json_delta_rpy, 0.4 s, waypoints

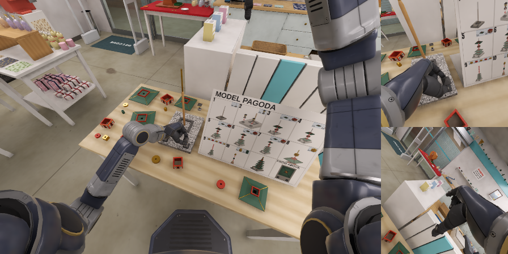R 626 -138 513, 42 -15 -89, 91 11 41, 72, tips 15 -12 123, 16 105 124, 6 44 75, -10 40 66, -22 39 60. L 444 29 67, -12 -50 -86, -96 29 -4, 4, tips 17 -33 124, 16 -59 126, 6 -45 62, -10 -43 56, -22 -41 51. Base. Camera 109 1 595, 61 1 -79, 1 -100 0

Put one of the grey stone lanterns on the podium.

{"right": {"position": {"x": 0.3, "y": 0.4, "z": -0.3}, "grip": 0.74, "thumb": {"thumb_x": -0.2, "thumb_y": 0.4, "thumb_z": 0.1}, "index": {"index_x": 0.2, "index_y": 0.2, "index_z": 0.4}, "middle": {"middle_x": 0.0, "middle_y": 0.0, "middle_z": -0.1}, "ring": {"ring_x": 0.0, "ring_y": 0.1, "ring_z": -0.1}, "little": {"little_x": -0.1, "little_y": 0.2, "little_z": -0.1}}, "left": {"position": {"x": 0.3, "y": 0.5, "z": -2.0}, "rotation": {"roll": -0.4, "pitch": -0.3, "yaw": -2.3}, "grip": 0.00, "thumb": {"thumb_x": 1.2, "thumb_y": -14.9, "thumb_z": -5.1}, "index": {"index_x": 2.3, "index_y": 15.1, "index_z": -5.5}, "middle": {"middle_x": -0.1, "middle_y": -0.1, "middle_z": 0.0}, "ring": {"ring_x": -0.2, "ring_y": -0.3, "ring_z": -0.1}, "little": {"little_x": 0.4, "little_y": 0.0, "little_z": -0.1}}}
